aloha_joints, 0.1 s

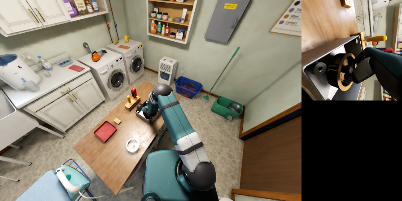R joints -26 65 102 -32 -51, 588 242 74, 46 -29 -84, 43 90 -7, 14, tips 15 26 124, 15 67 125, 7 45 63. Torso joints 869. Base. Camera 15 178 955, 63 4 -78, 6 -100 0
[-0.457, 1.134, 1.779, -0.550, -0.883, 0.15, 0.015, 0.026, 0.124, 0.015, 0.067, 0.125, 0.007, 0.045, 0.063, 0.869, 0.000, 0.000, 0.000]

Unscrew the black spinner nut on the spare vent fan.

[-0.430, 1.110, 1.690, -0.284, -0.482, 0.20, 0.016, 0.024, 0.124, 0.015, 0.070, 0.125, 0.007, 0.044, 0.063, 0.869, 0.000, 0.000, 0.000]
